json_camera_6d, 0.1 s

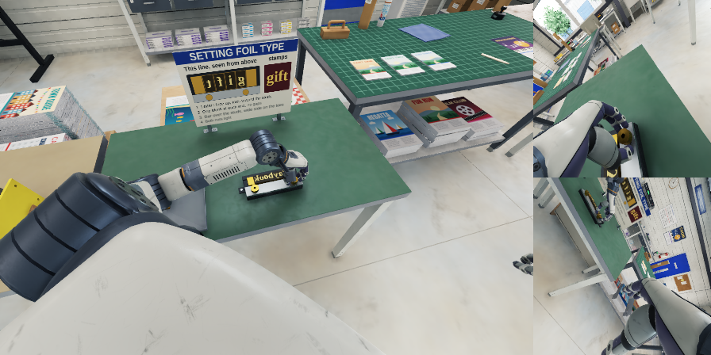R 524 215 389, 34 33 88, -41 -79 45, 96, tips 15 -12 123, 21 106 124, 4 106 125, -13 107 122, -28 104 102. L 94 7 740, 0 60 80, -87 39 -29, 29, tips 15 -25 124, 24 -68 125, 6 -68 126, -10 -40 65, -22 -39 58. Base. Head 37 54. Camera 649, 0 -59 -81
{"right": {"position": [0.524, 0.215, 0.389], "rotation": [-0.848, 0.514, 0.132, -0.409, -0.792, 0.453], "gripper": 0.096, "thumb": [0.015, -0.012, 0.123], "index": [0.021, 0.106, 0.124], "middle": [0.004, 0.106, 0.125], "ring": [-0.013, 0.107, 0.122], "little": [-0.028, 0.104, 0.102]}, "left": {"position": [0.094, 0.007, 0.740], "rotation": [0.489, 0.697, -0.524, -0.872, 0.393, -0.291], "gripper": 0.029, "thumb": [0.015, -0.025, 0.124], "index": [0.024, -0.068, 0.125], "middle": [0.006, -0.068, 0.126], "ring": [-0.010, -0.040, 0.065], "little": [-0.022, -0.039, 0.058]}, "base": [0.000, 0.000, 0.000], "head": [0.646, 0.938]}

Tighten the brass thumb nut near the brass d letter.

{"right": {"position": [0.524, 0.215, 0.389], "rotation": [-0.848, 0.514, 0.132, -0.409, -0.791, 0.454], "gripper": 0.096, "thumb": [0.015, -0.012, 0.123], "index": [0.021, 0.106, 0.124], "middle": [0.004, 0.106, 0.125], "ring": [-0.013, 0.107, 0.122], "little": [-0.028, 0.104, 0.102]}, "left": {"position": [0.095, 0.007, 0.740], "rotation": [0.860, 0.413, -0.300, -0.511, 0.692, -0.510], "gripper": 0.029, "thumb": [0.015, -0.024, 0.124], "index": [0.024, -0.068, 0.125], "middle": [0.007, -0.069, 0.125], "ring": [-0.010, -0.040, 0.066], "little": [-0.021, -0.039, 0.059]}, "base": [0.000, 0.000, 0.000], "head": [0.648, 0.935]}
